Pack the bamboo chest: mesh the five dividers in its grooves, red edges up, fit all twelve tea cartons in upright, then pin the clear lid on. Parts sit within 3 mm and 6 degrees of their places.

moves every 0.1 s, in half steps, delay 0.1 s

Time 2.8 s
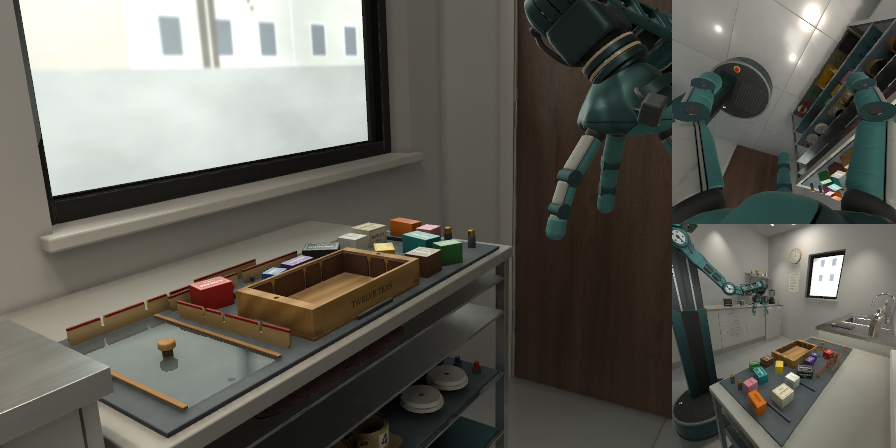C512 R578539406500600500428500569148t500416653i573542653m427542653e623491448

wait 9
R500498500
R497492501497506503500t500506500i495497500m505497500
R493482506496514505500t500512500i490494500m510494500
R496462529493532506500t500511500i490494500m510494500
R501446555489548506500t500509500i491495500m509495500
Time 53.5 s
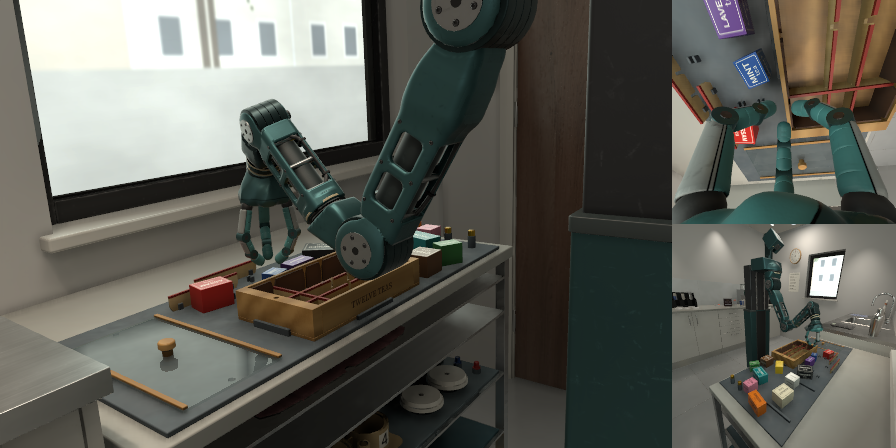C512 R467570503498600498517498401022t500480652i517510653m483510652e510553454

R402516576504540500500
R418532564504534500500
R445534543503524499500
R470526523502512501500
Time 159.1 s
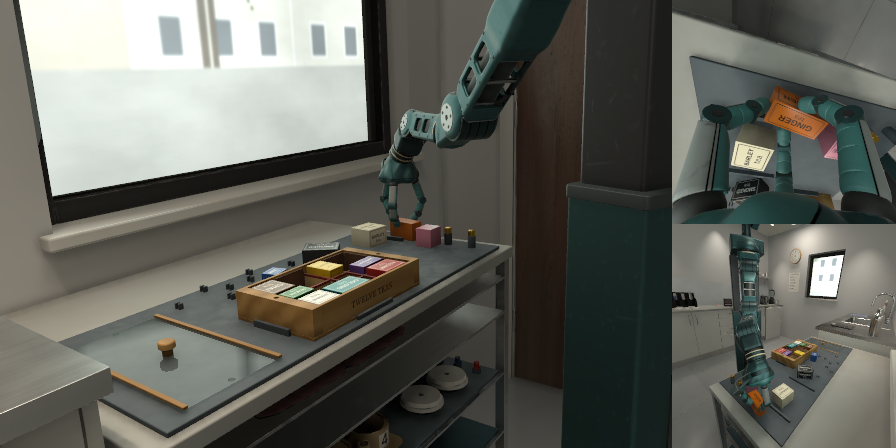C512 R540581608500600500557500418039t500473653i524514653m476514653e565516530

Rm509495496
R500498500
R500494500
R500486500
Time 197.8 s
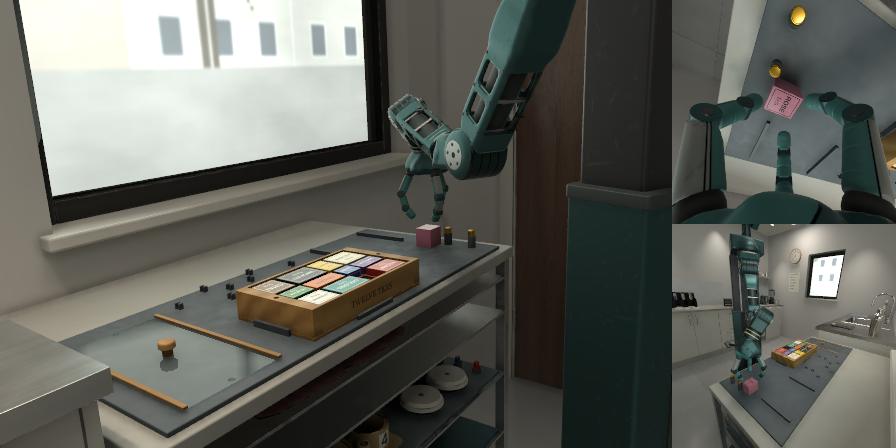C512 R554573584500600500429500429057t500463653i532518653m468519653e563531511

R498528499
R498536499
R500532500
R500520500t500503500i497498500m503498500
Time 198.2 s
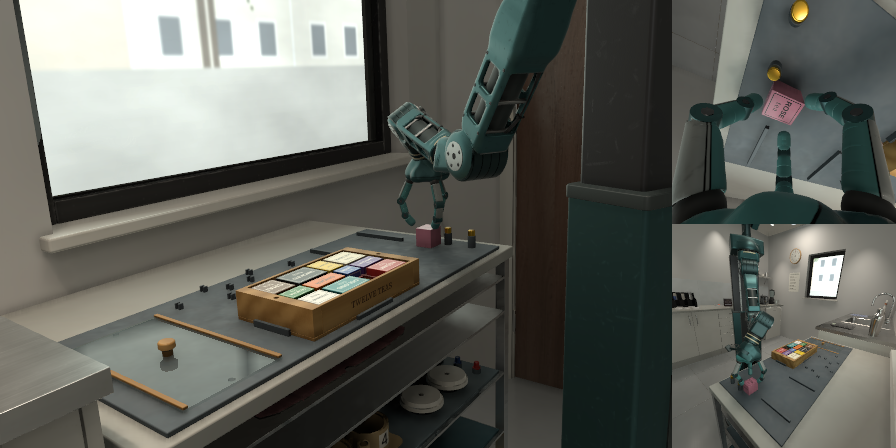C512 R553578584500600500429500429057t500463653i532518653m468519653e563532510

R500510500t500505500i495497500m505497500
R500504500t500505500
R500502500t500505500i495497500m505497500
Rt500503499i496498499m504498499
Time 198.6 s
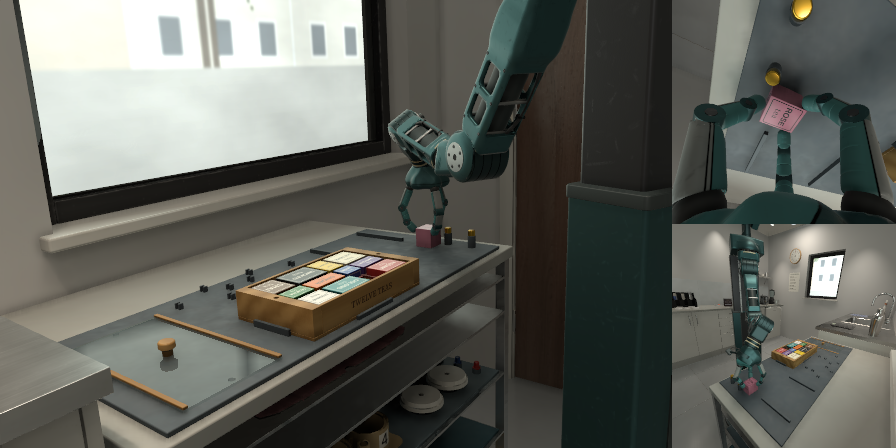C512 R553581584500600500429500429049t500467653i528516653m472516653e564532510

Rt500506498i492495497m508495497
Rt500510496i487492494m513492494
Rt500511496i486492494m514492494
hold
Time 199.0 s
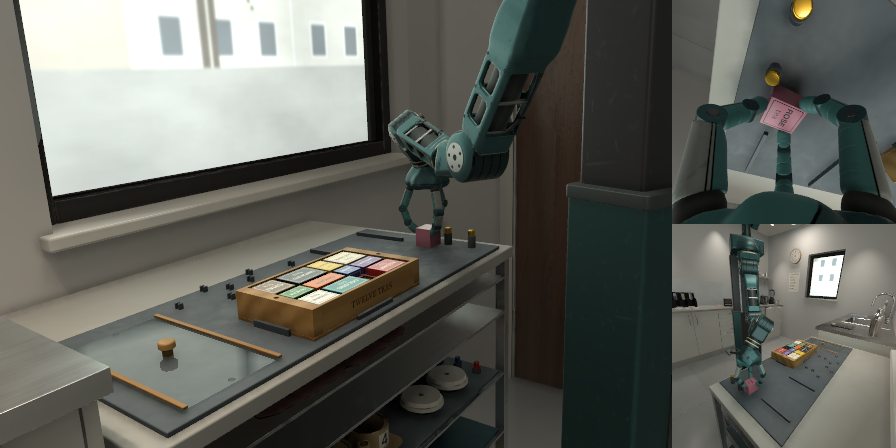C512 R553581584500600500429500429043t500470652i526515652m474515652e564532510

Rt500509497
R500494500
R500482500
R499460497500498500500
R496440489500494500500
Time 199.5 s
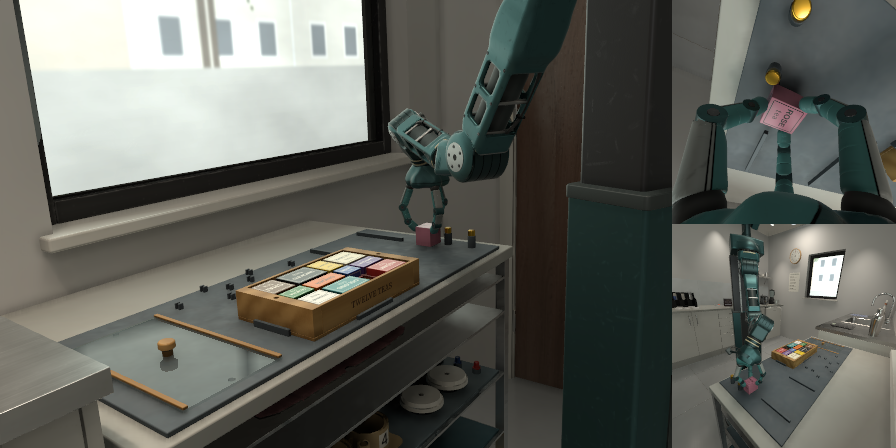C512 R553580584500600500429500429043t500470652i526515652m474515652e564532510

R484432468500482500500
R472438441498470499500
R457458410498454499500
R445478389500440500500
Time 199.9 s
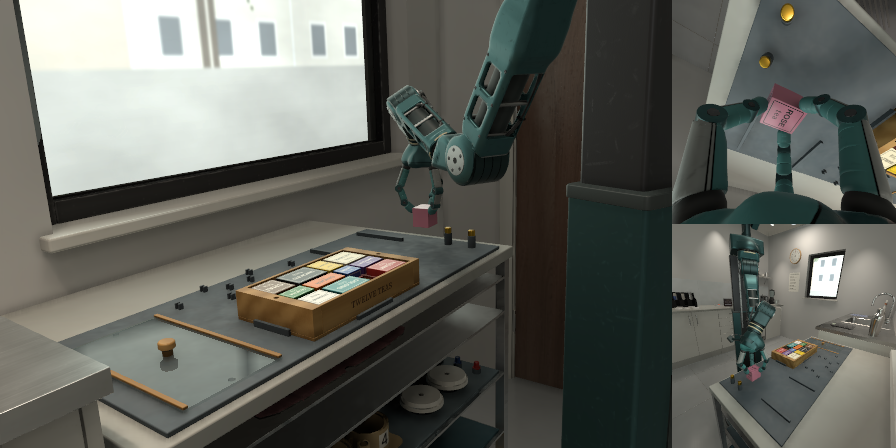C512 R550567577500600500439500421043t500470652i525515652m474515652e563534506

R440492376500434500500
R439498373498432499500
R439502373497432501500
R438502375497432501500
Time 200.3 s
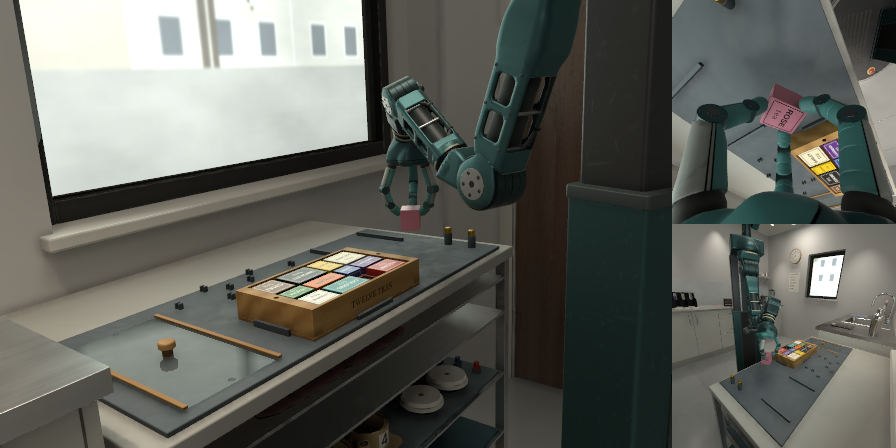C512 R538564552500600501480501402043t500470652i525515652m474515652e565542488

R437502372497430501500
R437502372497430501500
R439502373497432501500
R439502378497434501500
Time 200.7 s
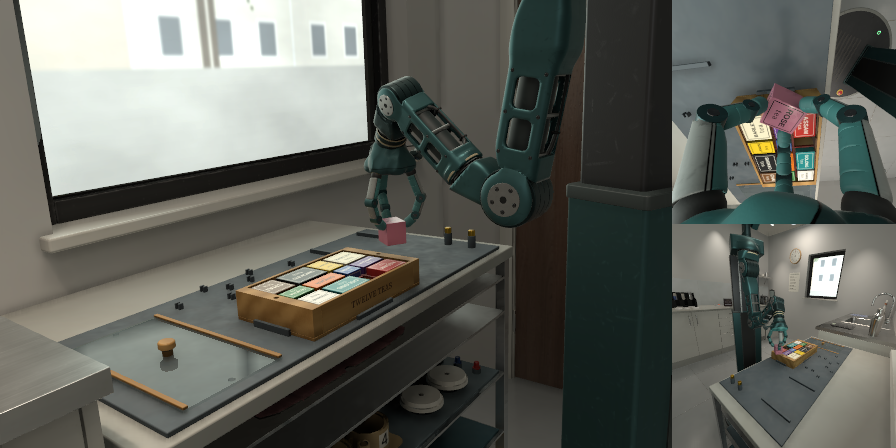C512 R525564526500600501529501404043t500470652i525515652m474515652e571545474

R446504392497442501500
R457508412497452501500
R472516441497468501500
R484518468497484501500
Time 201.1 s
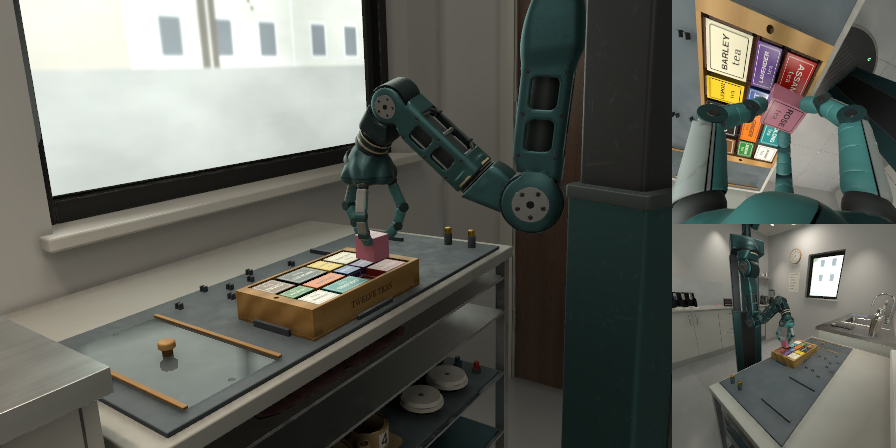C512 R515564503500600501566500425043t500470652i525515652m474515652e575545469

R494514489497494501500
hold
hold
hold
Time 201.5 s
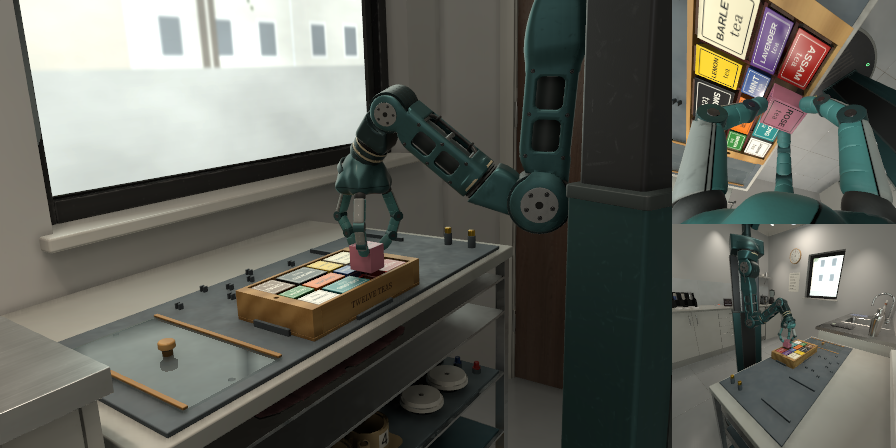C512 R513567499500600500572500430043t500470652i525515652m474515652e577545468

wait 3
R498502499500498500500
R497504501498498499500i487494495
R500510500
R500514500
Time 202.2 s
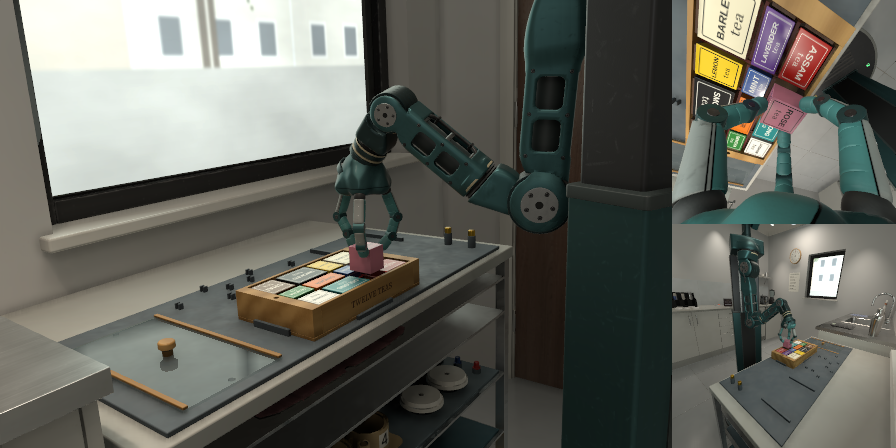C512 R512567499500600499572500431043t500470652i525515652m474515652e577545468

R500516500
R500514500i487494495
R503512499i487494495
R503510497i487494495
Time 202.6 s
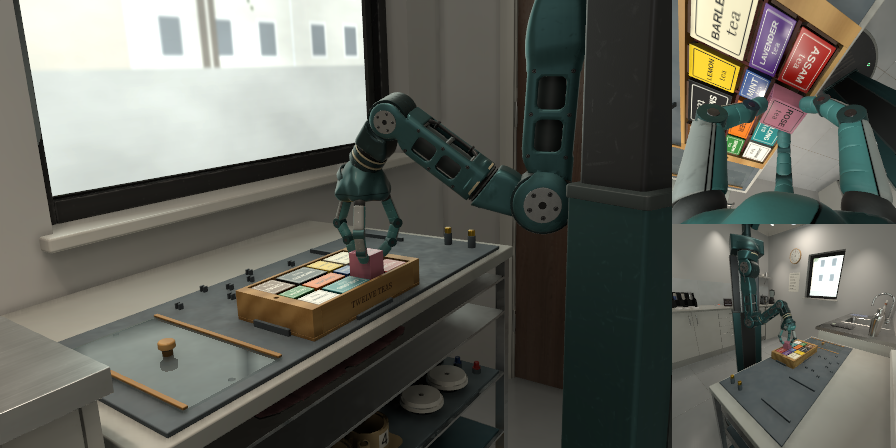C512 R512570499500600499572499431043t500470652i525515652m474515652e578545467

R503510497i487494495
R501508498i487494495
R500506500i487494495m514492494
R499506502i487494495
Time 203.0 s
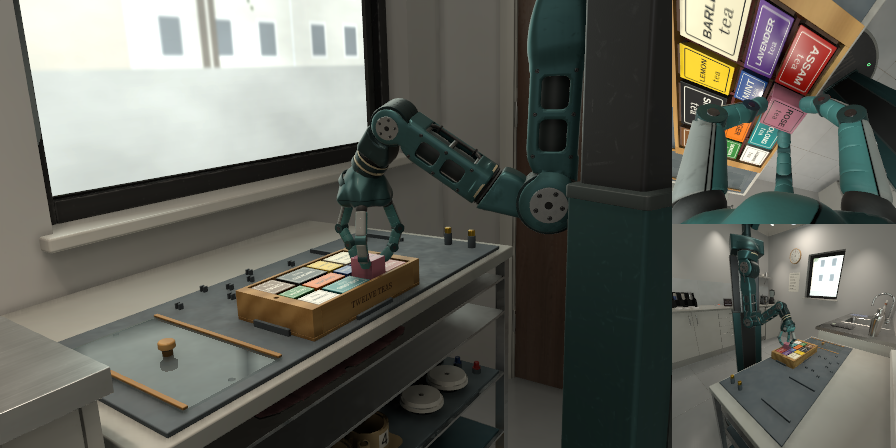C512 R513572499500600499572499431043t500470652i525515652m474515652e580545467

R500506500i487494495
R500506500i487494495
Ri487494495
Ri487494495
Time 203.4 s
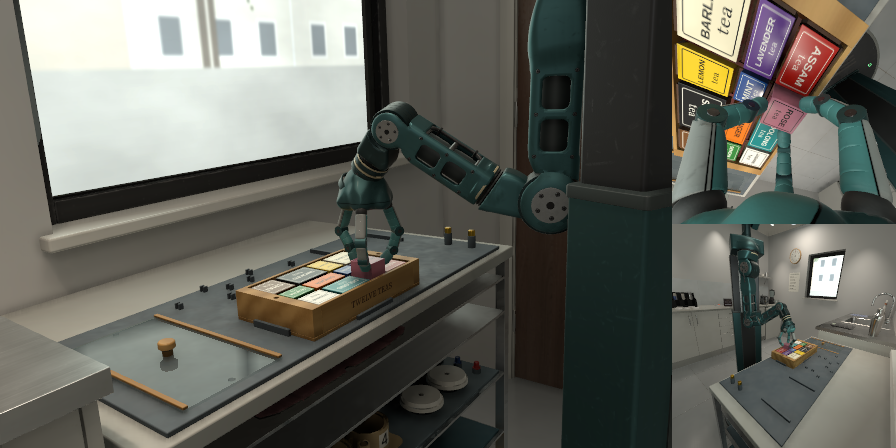C512 R513574499500600499572499431043t500470652i526515652m474515652e581545466

Ri487494495
Ri487494495
Ri487494495
R500504500i487494495
R500510500t500507498i490496497m510494496
R500512500t500502499i497499499m504498499
R500510500t500499500i501500500m499500500
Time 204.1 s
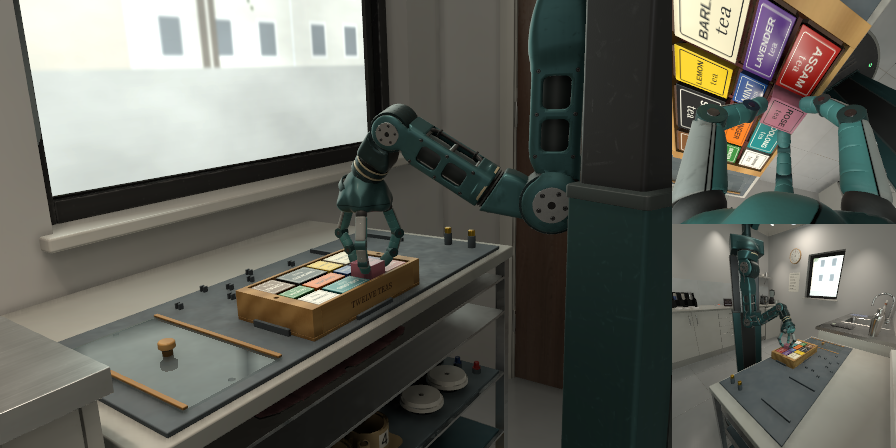C512 R513575499500600499572499431043t500470652i526515652m474515652e581545466

R500506500t500499500i501501500
Rt500498500i501501500m499501500
Rt500498500i501501500m499501500
Rt500498500
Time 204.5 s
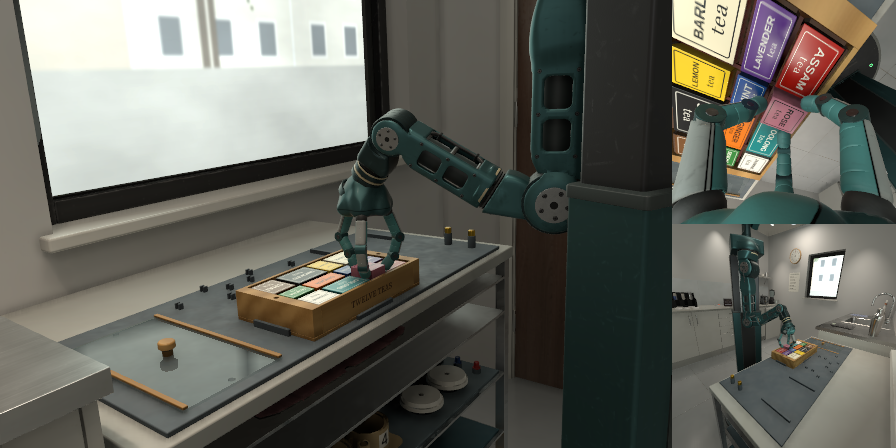C512 R513576499500600499572499431047t500469652i528516652m472516652e582545466

Rt500499500
Ri501501500m499501500
Rt500499500i502501500
Rm498501500
Rt500498501
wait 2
